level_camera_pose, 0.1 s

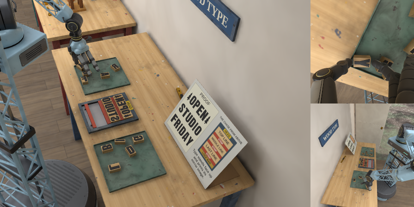R -379 1242 1554, 2 100 -3, 73 -4 -68, 56, tips 0 -41 176, 30 122 159, 0 38 178, -30 125 157. Base. Camera 2139, 4 71 71, 100 -5 0
R405811638502600497573496432056t500500500i500500500m500500500r500500500 B500500500

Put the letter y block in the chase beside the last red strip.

R405811638502600497573496432054i500503498m500498500
